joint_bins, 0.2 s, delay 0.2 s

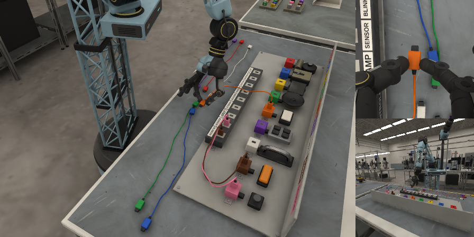R joints 38 35 9 123 -59 33 -136, 479 -365 90, -15 -35 -92, -93 36 1, 14, tips 0 -21 175, 30 94 176, 0 17 177, -30 95 176. Torso joints 634. Base. Camera 528 -1200 773, -13 71 -69, 98 18 0

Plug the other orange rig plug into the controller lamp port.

130 132 129 115 157 147 145 0 128 129 128 128 128 128 128 128 127 128 128 128 128 128 128 128
